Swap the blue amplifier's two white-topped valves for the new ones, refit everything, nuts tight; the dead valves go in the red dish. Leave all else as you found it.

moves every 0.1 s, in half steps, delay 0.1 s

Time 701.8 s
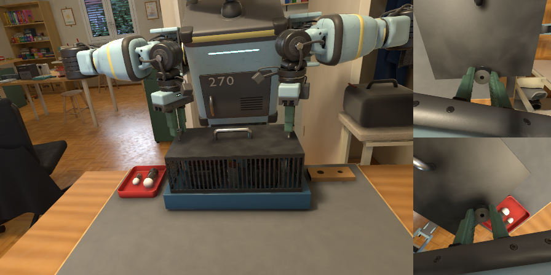C524 R477578422500600500433500425025e405525451 L554578414500600500538500592026e630522425

R500518500 L500518500
R500512500 L500512500
hold
hold
R500502500499548502500 L501502498501548498500
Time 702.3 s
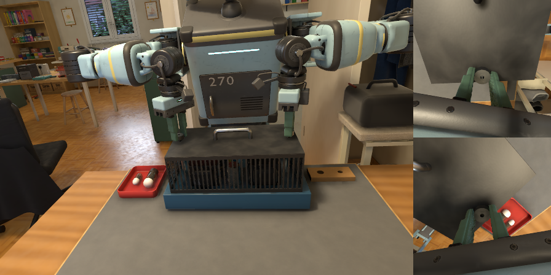C524 R477581422500600500433500425025e405527451 L554581415499600500538500592026e630523425

R500502500500596500500e502494499 L501502498501596498500e498498499
R500502500500616500500 L501502498500616500500
R500502500502616501500 L501502498500618500500
R500502500502616501500e500496500 L501502498500618500500e499504498
R500502500500618500500 L501502498501618498500
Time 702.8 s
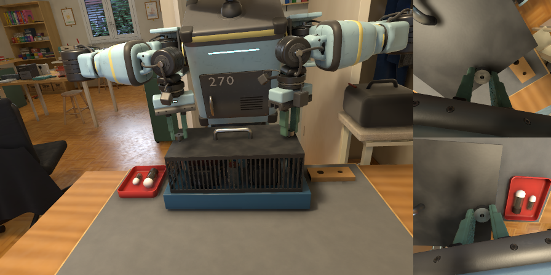C524 R476581422500600500400500492025e405527451 L554581415500600500592500540026e630524425

R500502500500616500500 L501502498500616500500
R500502500502616501500e502494501 L502502499500616500500e500504500
R500502500500616500500 L502502499500616500500
R500502500500618500500 L502502499500618500500
R502502499500616500500e500498500 L502502499501618498500e499500498
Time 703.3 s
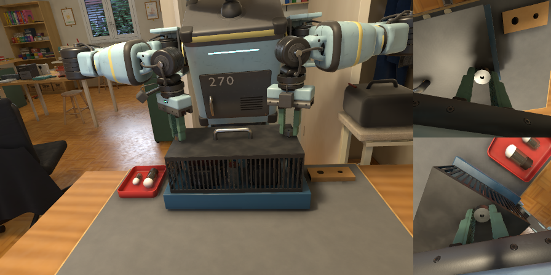C524 R476581422500600500446500584025e405525451 L554581415500600500579500439026e630525425

R502502499500616500500 L502502499501618498500
R502502499501616498500 L502502499500616500500
R502502499501618498500e499494502 L502502499500616500500e500502500
R501502498500616500500 L502502499500616500500
R501502498500616500500 L502502499500618500500
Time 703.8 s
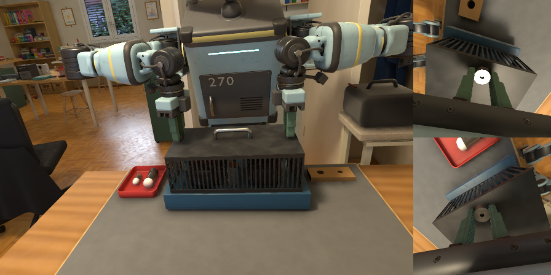C524 R477581422500600500548500588024e405524451 L554581415500600500484500401026e630526425

R501502498500616500500e502494501 L502502499500616500500e500504500
R501502498500616500500 L502502499500616500500
R501502498500616500500 L502502499498614499500e502500501
R501502498500616500500 L501502498500616500500
R501502498501616498500e502494501 L501502498500616500500
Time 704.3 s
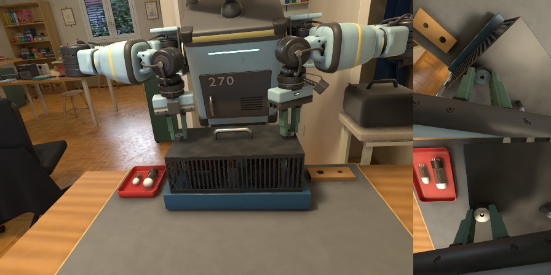C524 R476581422500600500600500499024e405523451 L554581415500600500405500468026e630527425

R501502498501616498500 L501502498500616500500
R501502498500616500500 L501502498500616500500e500502500
R501502498500616500500 L501502498500616500500
R501502498501616498500e499494502 L501502498500616500500e500502500
R501502498500610500500 L501502498500610500500
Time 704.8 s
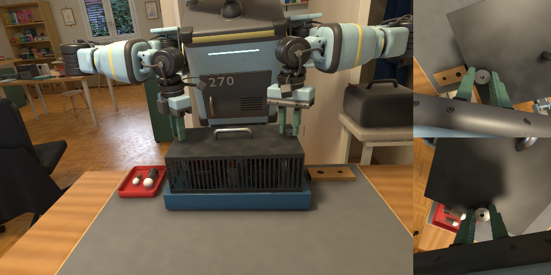C524 R476581422500600500548500412024e405523451 L554581415500600500426500568026e630528425

R501502498500568500500 L501502498500568500500
R501502498500526500500 L501502498500526500500
hold
hold
R501500498500500500500
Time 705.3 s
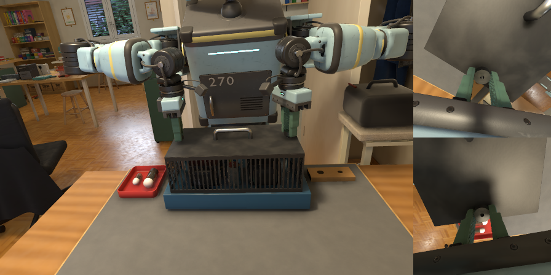C524 R476581422500600500496500400024e405522451 L554581415499600500471500596026e630528425

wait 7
R501500498500498500510 L501502498500496500510
R501502498500490500500 L501502498500490500509
R501502498500476500500 L500502500500476500500
R500500500500438500500 L500500500500438500500
R499500502500402500500 L500498500500402500500
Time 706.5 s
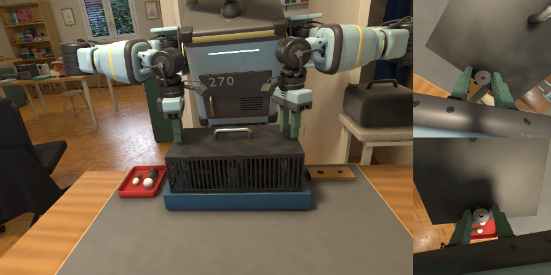C524 R477581422500600500505500400034e405522451 L554582414499600500463500593035e630528425

R499500502500384500500e498502501 L500500500500382500500e500494500
R500500500501380498500 L500500500500380500500
R500500500501380498500 L500500500500382500500
R500500500500380500500e500502500 L500500500500380500500e498496499
R500500500500382500500 L500500500500380500500
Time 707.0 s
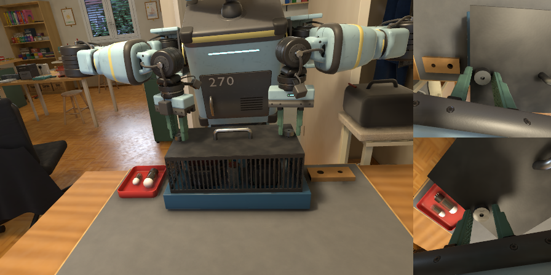C524 R477581422500600500587500451034e405524451 L554581414499600500402499518035e630528425

R500500500500382500500 L500498500500380500500
R500502500500382500500e500502500 L500500500500382500500e498494499
R500500500498380499500 L500500500500382500500
R500498500498380499500 L500500500500382500500
R500500500500380500500e500502500 L500500500500380500500e498496499
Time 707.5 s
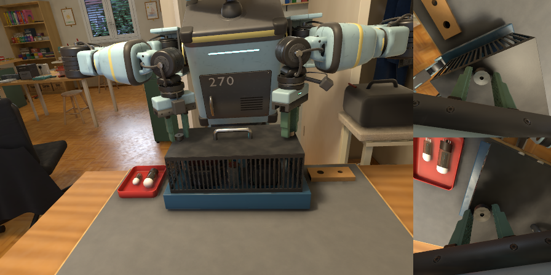C524 R477581422500600500583500556034e405524451 L554581414500600500440500420035e630527425

R500500500500380500500 L500500500500380500500
R500500500500380500500 L500500500500380500500
R500502500500380500500e501502498 L500502500500380500500e498496499
R500500500498380499500 L500498500500380500500
R500500500498380499500 L500498500500380500500
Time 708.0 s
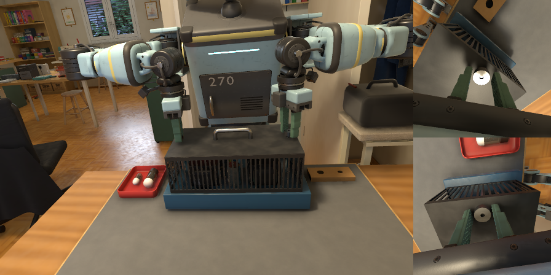C524 R477581422500600501487500599034e405525451 L554581414500600500544500410035e630526425

R500500500500380500500e499502498 L500500500500380500500e499494502
R500500500499380502500 L500500500500380500500
R500498500500380500500 L500500500500380500500
R500500500500382500500e500502500 L500500500500380500500
R500500500498380499500 L500500500500380500500
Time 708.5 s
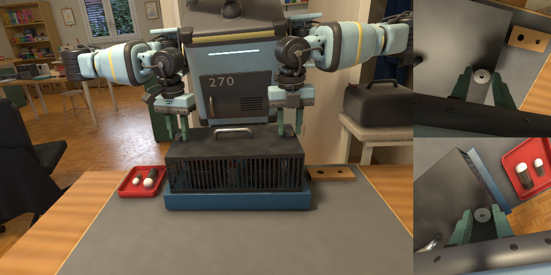C524 R477581422500600500406500533034e405526451 L554581414500600500600500499035e630525425

R500500500498380499500 L500500500500380500500e502494501
R500500500500388500500e500502500 L500500500500388500500
R500500500500430500500 L500500500498430499500
R500500500500474500500 L500498500498474501500
hold
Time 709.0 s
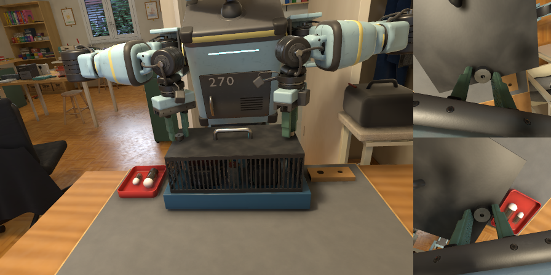C524 R477581422500600500419500442034e405526451 L554581414500600500558500581035e630523425

hold
R500498500500548500466 L500500500500548500466
R500498500500594500500 L500500500501596498500
R500500500500614500500e500494500 L500500500501614498500
R500500500500616500500 L500500500500616500500
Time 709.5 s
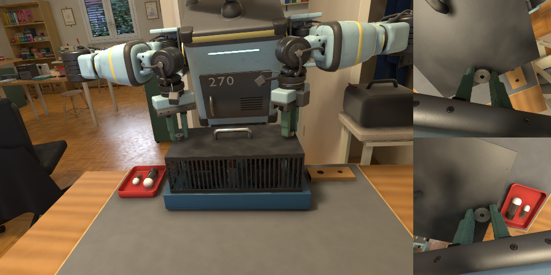C524 R477581422500600500405500470026e405527451 L554581414500600500581500559026e630525425

R500500500500616500500 L500500500502616501500e500500500
R500500500500616500500 L500500500501616498500
R500500500500616500500e500496500 L502500501501616498500
R501502498500616500500 L502500501501616498500
R501502498500614500500e500494500 L502500501501614498500e500500500
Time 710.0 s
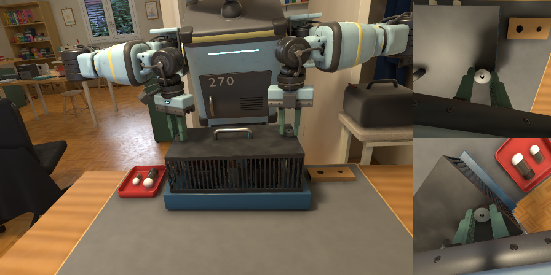C524 R476581422500600500428500569026e405526451 L554581414500600500591500458026e630526425

R501502498500616500500 L502500501501616498500
R501502498500616500500 L502500501501616498500
R501500498500616500500e500496500 L502500499501616498500e500500500
R501500498500616500500 L502500499501616498500
R501500498500614500500 L502500499498614499500
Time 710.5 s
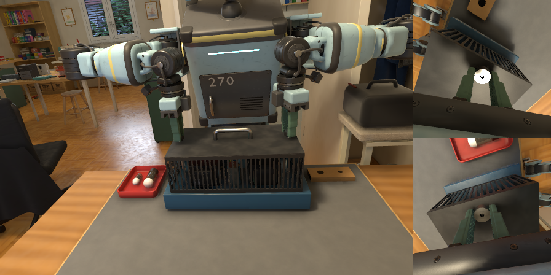C524 R476581422500600500526500596026e405525451 L553581415500600500506500400026e630527425

R501500498500616500500e500494500 L502500499498616499500e502500501
R501500498500616500500 L502500499501614498500
R501500498500616500500 L503500497501616498500
R501500498500616500500e498494499 L503500497500616500500e501500502
R501500498500614500500 L503500497500614500500
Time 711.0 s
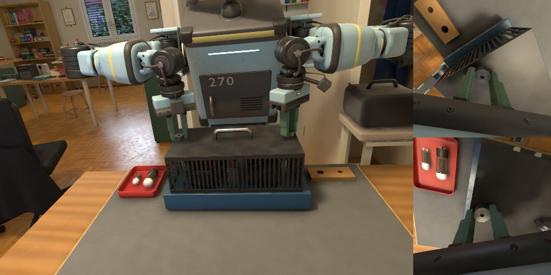C524 R476581422500600500597500524026e405524451 L554581415500600500416500446026e630528425

R501500498500616500500 L503500497498614499500
R501500498500616500500e498494501 L501500496498616499500e500500500
R501500498500616500500 L501500496500616500500
R501500498500616500500 L501500496500616500500
R501500498500616500500e499494502 L501500498500616500500e500500500
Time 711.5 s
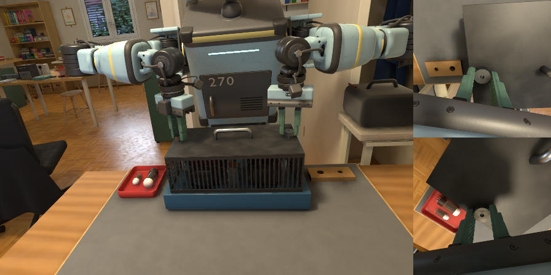C524 R477581422500600500568500427026e405523451 L554581415500600500412500548026e630528425

R501500498500612500500 L501500498500612500500
R501500498500576500500 L499500498500576500500
R501500498500532500500 L499500498500532500500
hold
hold
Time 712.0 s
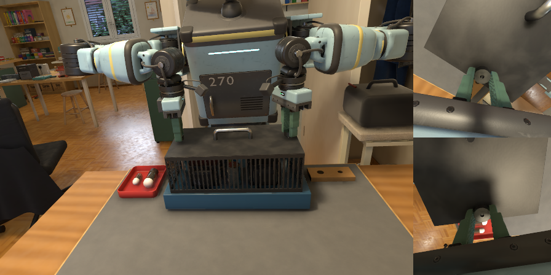C524 R477581422500600500497500400026e405522451 L554581415500600500470500596026e630529425

R501500498500490500510 L499500498500490500510
R501500498500474500508 L499500498500474500509
R500502500500438500500e500498500 L498500499500438500500
R500502500500402500500 L500500500500402500500e502494501
R499500502500384500500 L500500500498384499500
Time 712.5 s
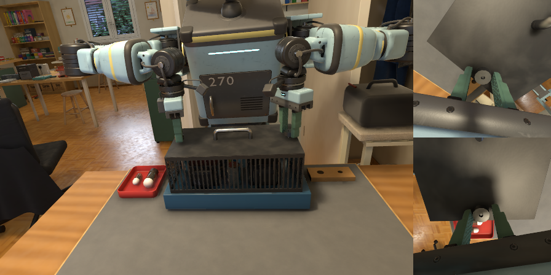C524 R477581422500600500519500402034e405522451 L554581414500600500450500587035e630529425

R500498500500380500500 L500500500498380499500
R500500500500380500500e498504501 L499500502500380500500e502496501
R500500500500380500500 L500500500500380500500
R500500500500382500500 L500500500500382500500
R500502500500382500500e500502500 L500502500500382500500e502496501
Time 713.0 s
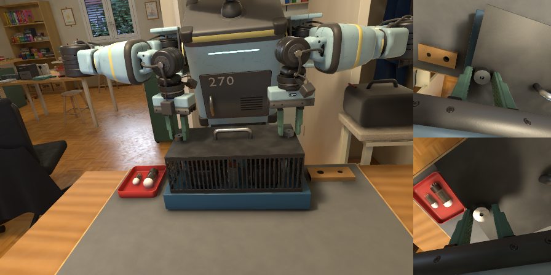C524 R477581422500600500596500472034e405523451 L554581414500600500400500496035e630528425

R500500500500380500500 L500500500500380500500
R500500500500380500500 L500498500498380499500
R500500500500380500500e498502499 L500500500498380499500e500496500
R498500499500380500500 L500500500500380500500
R499500502500380500500 L502500501500380500500
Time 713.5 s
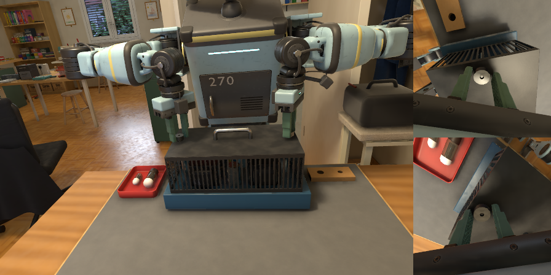C524 R477581422500600500569500572034e405525451 L554581414500600499458500409035e630527425

R500500500500380500500e500502500 L500500500500380500500e502494501
R500500500500380500500 L500500500500380500500
R500500500500380500500 L500500500499380502500
R500502500500380500500e500502500 L500502500499380502500e502498501
R500500500498380499500 L500500500500380500500
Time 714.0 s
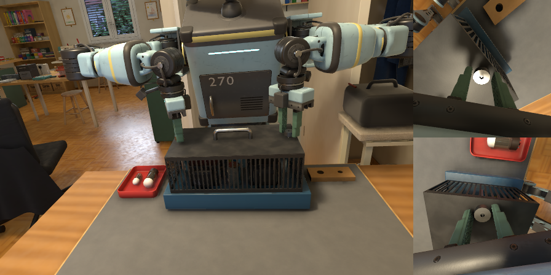C524 R476581422500600501466499594034e405526451 L554581414500600500563500422035e630526425

R500498500498380499500 L500498500500380500500
R500500500500380500500e500502500 L500500500500380500500e500494500
R500500500500382500500 L500500500500382500500
R500500500500380500500 L500500500500380500500
R500500500500380500500e500500500 L500500500500380500500e500496500
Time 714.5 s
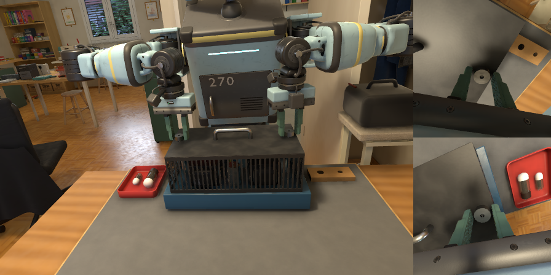C524 R477581422500600500401500512034e405526451 L554581414500600500598500521035e630525425

R500500500498388499500 L500500500500388500500
R500500500498430499500 L500500500500430500500
L500500500
hold
hold
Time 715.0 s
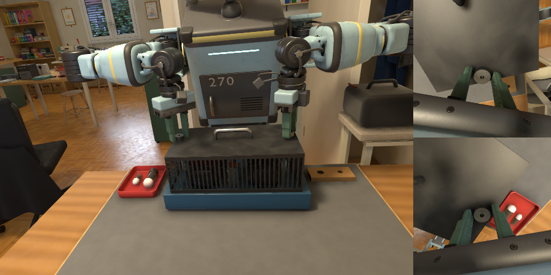C524 R476581422500600500420500440034e405527451 L554581414500600501557499582035e630525425

R500500500502548501466 L500500500500548500466
R500500500502594501500e500496500 L500500500500594500500e500500500
R501500498500612500500 L500500500500612500500
R501500498500616500500 L500500500500616500500
R500500500500616500500e500494500 L500500500500616500500e500502500
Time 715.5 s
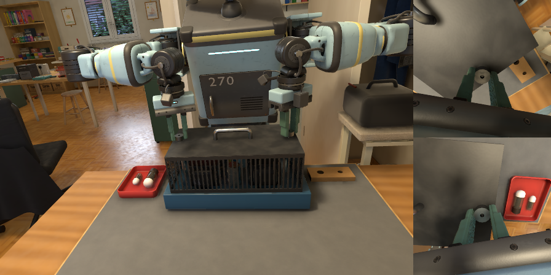C524 R477581422500600500400500491025e405527451 L554581414500600500591500541024e630525425

R500500500500616500500 L500500500500616500500
R500500500500616500500 L502500501500616500500
R502500501500614500500e500496500 L502500501500614500500e500500500
R502500501500616500500 L502500501500616500500
R502500501500616500500 L502500501500616500500
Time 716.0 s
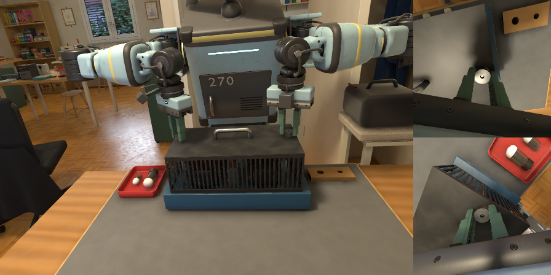C524 R476581422500600500444500583024e405526451 L554581414500600500580500440024e630526425

R502500499500614500500e500494500 L502500501500614500500e500502500
R502500499500616500500 L502500499500616500500
R502500499500616500500 L502500499501616498500
R502500499500616500500e502494499 L502500499501616498500e500500500
R502500499500616500500 L502500499500616500500
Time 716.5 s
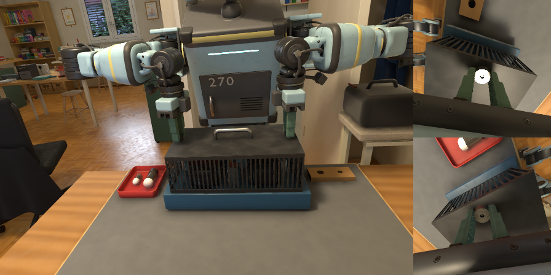C524 R476581422500600500545500589024e405525451 L553581415500600500486500401024e630527425

R503500497500616500500 L502500499500616500500
R501500496500616500500e500496500 L502500499500616500500e500500500
R501500496501616498500 L503500497500616500500
R501500496501618498500 L503500497500616500500
R501500496500616500500e500492500 L503500497501614498500e500500500
